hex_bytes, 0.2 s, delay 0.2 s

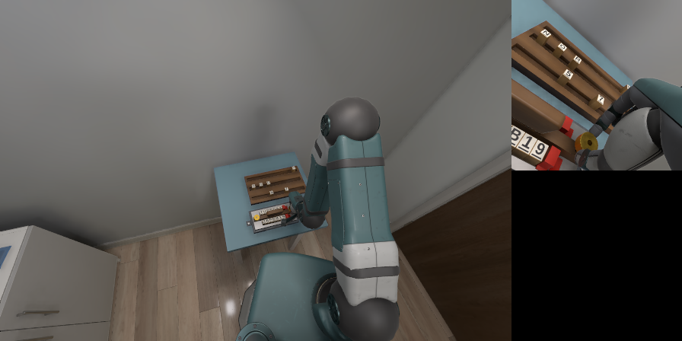R 158 830 362, 1 100 4, -9 -4 100, 10, tips 16 30 124, 15 65 125, 7 45 63. Base. Head 14 56. Camera 899, 0 83 56, 100 0 0

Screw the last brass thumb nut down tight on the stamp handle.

7F580082081C803800FFF800800800800800800800800800800800800800800
